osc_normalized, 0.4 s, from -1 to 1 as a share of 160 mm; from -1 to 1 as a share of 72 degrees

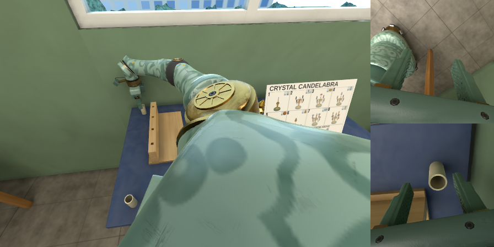R 488 -611 83, 0 0 -100, 49 -87 0, 58. L 499 235 181, 0 -1 -100, 82 -57 1, 58. Base. Head -76 47. Camera 96 -78 566, 16 -67 -73, -97 -24 0

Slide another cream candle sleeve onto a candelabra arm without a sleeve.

[0.000, -0.041, -0.028, -0.002, 0.000, -0.034, -0.05, 0.000, 0.000, 0.000, 0.000, 0.000, 0.000, -0.05, 0.000, 0.000, 0.000, 0.000, 0.000]
